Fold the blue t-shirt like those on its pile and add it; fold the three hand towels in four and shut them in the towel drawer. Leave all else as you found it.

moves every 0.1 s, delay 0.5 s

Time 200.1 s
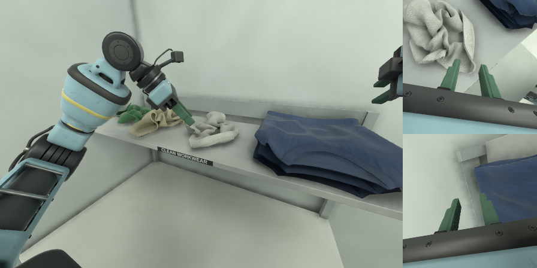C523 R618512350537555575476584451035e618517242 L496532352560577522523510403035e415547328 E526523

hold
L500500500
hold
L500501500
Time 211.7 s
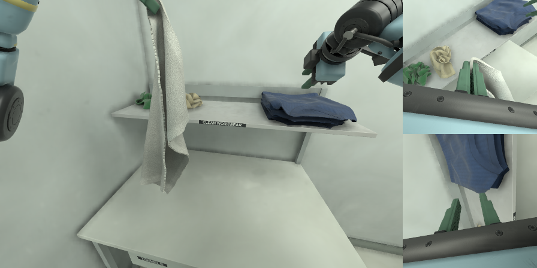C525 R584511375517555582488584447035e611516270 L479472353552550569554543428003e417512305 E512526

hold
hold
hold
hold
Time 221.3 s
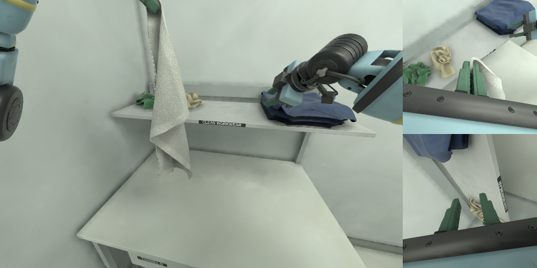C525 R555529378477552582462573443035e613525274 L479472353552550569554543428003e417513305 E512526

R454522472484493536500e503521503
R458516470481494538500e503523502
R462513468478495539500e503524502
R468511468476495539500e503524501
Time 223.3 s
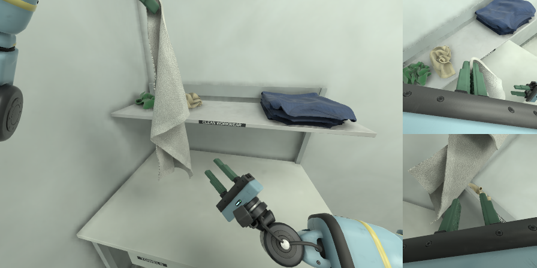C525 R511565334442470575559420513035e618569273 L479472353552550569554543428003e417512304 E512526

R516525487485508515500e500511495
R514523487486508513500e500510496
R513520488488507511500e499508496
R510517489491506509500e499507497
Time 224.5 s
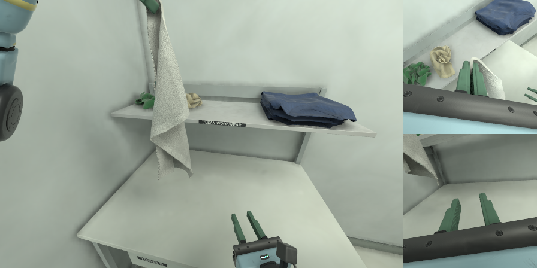C525 R531596319484507598599498516035e618584266 L479472353552550569554543428003e417512304 E512526

hold
L501500500
L502500500
L504500500500499500500
R500500500500500500503 L505500500
L507499500500498500500
L509499501
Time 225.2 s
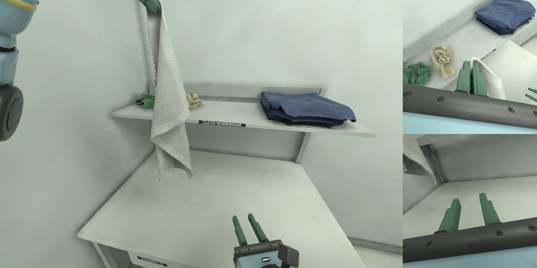C525 R532597319485509599599500515035e618584266 L479472353552550569554543428003e417513305 E512526

L511500501501498500500
L512500500501497500500
L514500500500497500500
R501500500500500500504 L515499501500497500500
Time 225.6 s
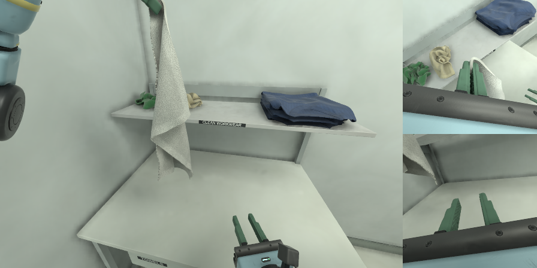C525 R532597319485509599599500515038e618584266 L481472353551550570555543428003e418512305 E512526

L516500501500497500500
R500500500 L517500501500496500500
L519500501500496500500
R500500500500500500504 L519500501501496500500
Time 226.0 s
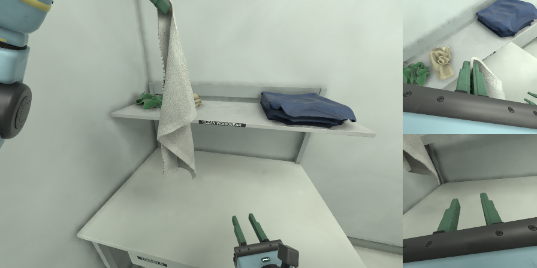C525 R532597319485509599599500515038e618584266 L485472354549550571557543430003e421511305 E512526

L520499501501496500500
R500500500500500500503 L520499501500496500500
L520500501500496499500
L520500501500495499500
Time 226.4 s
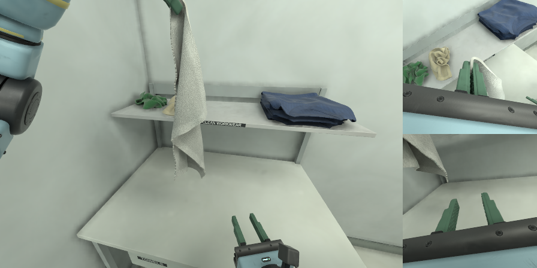C525 R532597319485509599599500515042e618584266 L494472354545551574561543434003e428508305 E512526

L521500501500496500500
R500500500500500500504 L520499501501496500500
L520500501501496500500
L519500501500496500500
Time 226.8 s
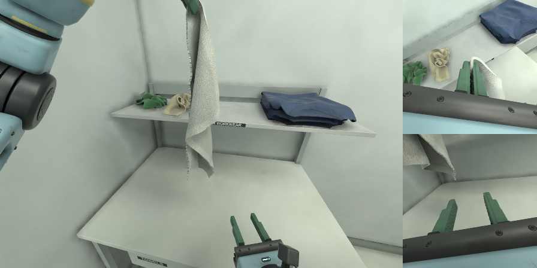C525 R532597319485509599599500515049e618584266 L502472355540550576565543437003e436506305 E512526

L518500501500496500500
R500500500500500500504 L518500500500496500500
L517500500500497500500
L515499500501497500500
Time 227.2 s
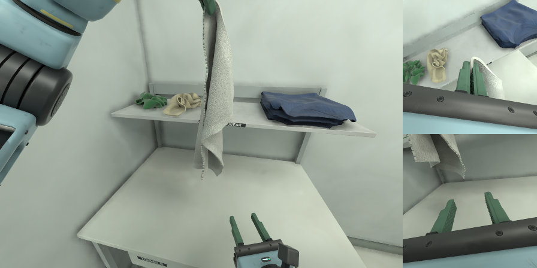C525 R532597319485509599599500515053e618584266 L511472355535550579569543442003e444503303 E512526

L513500501501497500500
L512500501500497500500
L511500500500497499500
R500500500500500500503 L510499500
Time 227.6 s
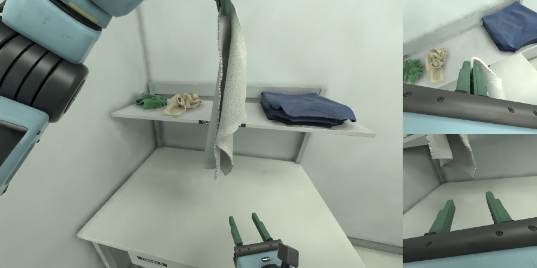C525 R532597319485509599599500515057e618584266 L520472355530550581572543446003e453501301 E512526

L508500500500499500500
L505500500500499500500
L504500500500499500500
hold
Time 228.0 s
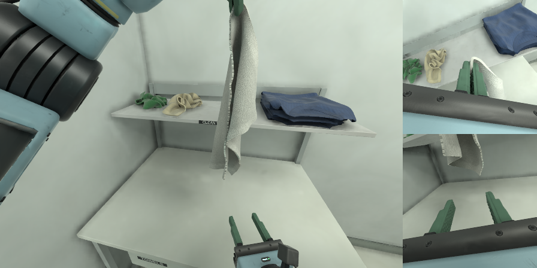C525 R532597319485509599599500515057e618584266 L525472356527550582574543449003e459500298 E512526

L501499500
hold
L500500500
hold
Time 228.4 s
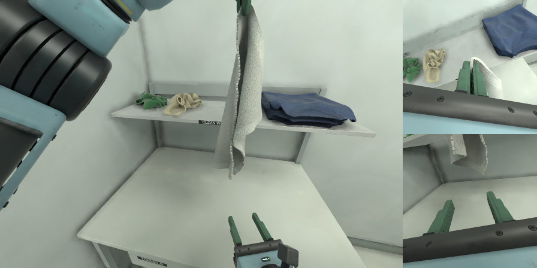C525 R532597319485509599599500515060e618584266 L529472356526550583575543450003e462499297 E512526

hold
hold
hold
hold
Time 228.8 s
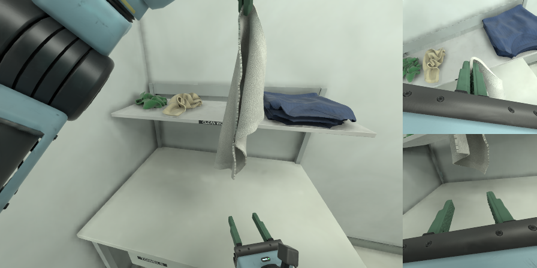C525 R532597319485509599599500515060e618584266 L529472356525550583576543451003e462499297 E512526

hold
hold
hold
hold
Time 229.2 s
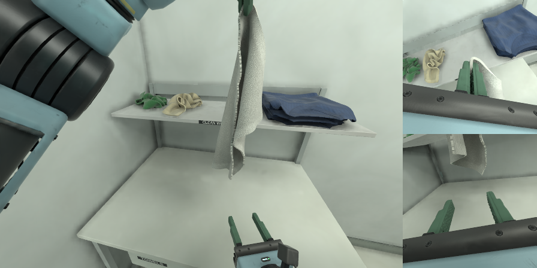C525 R532597319485509599599500515060e618584266 L529472356525550583576543451003e462499297 E512526

hold
hold
hold
hold
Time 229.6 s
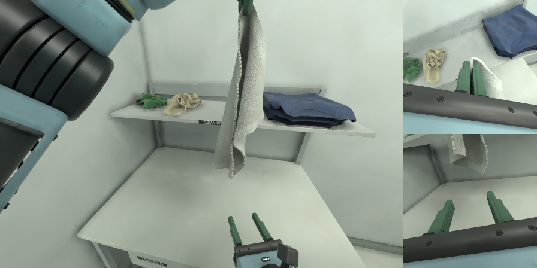C525 R532597319485509599599500515060e618584266 L529472356525550583576543451003e462499297 E512526

hold
hold
hold
hold
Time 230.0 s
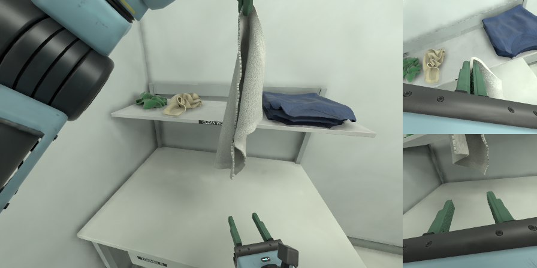C525 R532597319485509599599500515060e618584266 L529472356525550583576543451003e462499297 E512526

hold
hold
hold
hold
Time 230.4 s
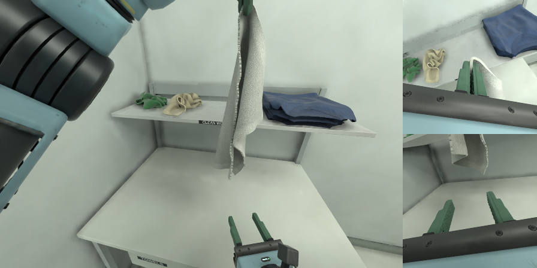C525 R532597319485509599599500515060e618584266 L529472356525550583576543451003e462499297 E512526

hold
hold
hold
hold
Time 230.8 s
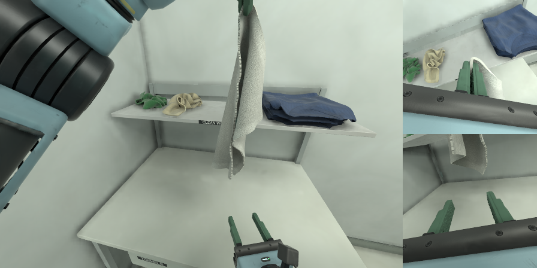C525 R532597319485509599599500515060e618584266 L529472356525550583576543451003e462499297 E512526

hold
hold
hold
R500496500501500501500
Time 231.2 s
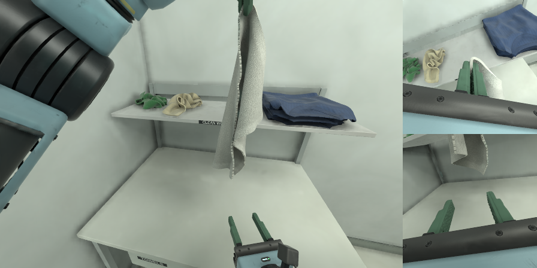C525 R532597319485509599599500515060e618584266 L529472356525550583576543451003e462499297 E512526

R499491500502500501497
R499487501502501500500
R498483502503501500500
R497480504504501501500e497492508
R498478505505501501497e496490509
R498477507506501501500
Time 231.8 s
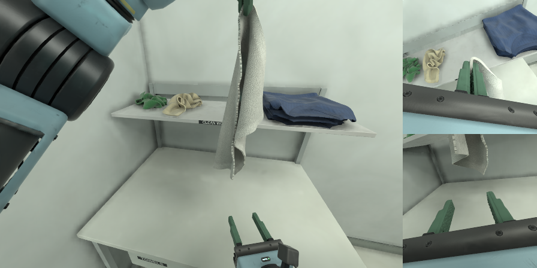C525 R532596319485508599599500515060e618584266 L529472356525550583576543451003e462499297 E512526

R497477509506501501500
R497479511506501500500
R497482512506501500495
R497486513506501501500e495494506
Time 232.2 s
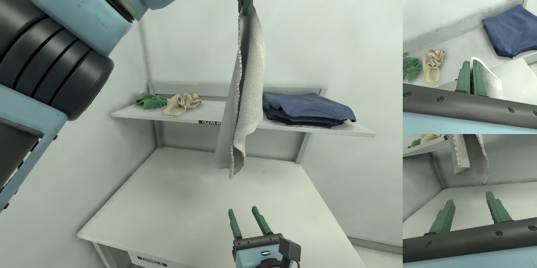C525 R531588320487503599599500513054e616581269 L529472356525550583576543451003e462499297 E512526

R497490514505500501500e496494506
R497494516e497495505 Le499497498
R498496518e497496504
R498496518e496495504
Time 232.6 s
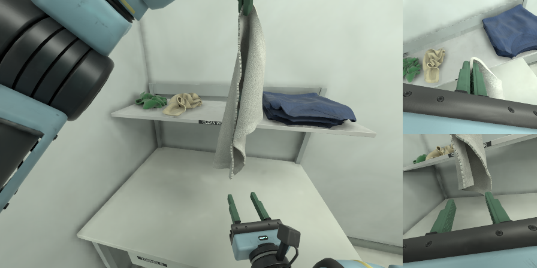C525 R530578324488494599599500512049e614579272 L529472356525550583576543451003e462499297 E512526

R498498518500500500497e496495504
R499499517e497496504
R499499516e497497503
R499500512e498498502
